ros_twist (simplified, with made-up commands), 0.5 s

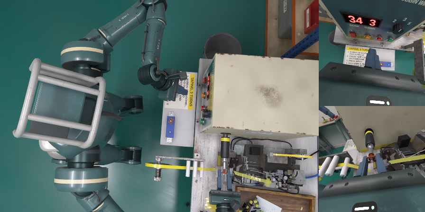R 565 -211 868, 9 94 -34, 100 -9 1, 23. L 407 101 951, 61 -12 -78, -19 -98 0, 0. Base. Camera 315 -126 2012, 0 16 -99, 100 -1 0

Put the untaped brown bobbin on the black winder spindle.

right_twist: {linear: {x: 0.000, y: 0.001, z: 0.000}, angular: {x: 0.00, y: 0.00, z: 0.00}}
right_gripper: {position: 0.036}
left_twist: {linear: {x: 0.000, y: 0.000, z: 0.000}, angular: {x: 0.00, y: 0.00, z: 0.00}}
left_gripper: {position: 0.000}
cmd_vel: {linear: {x: 0.000, y: 0.000}, angular: {z: 0.000}}
